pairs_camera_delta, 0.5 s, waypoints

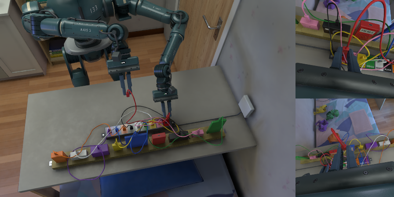R -75 -27 830, 13 96 23, -98 16 -11, 10. L 93 76 1078, 13 96 24, -98 16 -9, 14. Base. Camera 1052, 0 -53 -85

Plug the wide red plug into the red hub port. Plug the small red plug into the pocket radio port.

R: position x=+6 y=-2 z=-2 rotation rx=+0.0 ry=+0.2 rz=-0.1 grip=-10 | L: position x=-2 y=+14 z=+26 rotation rx=-0.4 ry=-0.4 rz=-0.5 grip=-14 | base forward=+0 left=+0 turn_left=+0.0
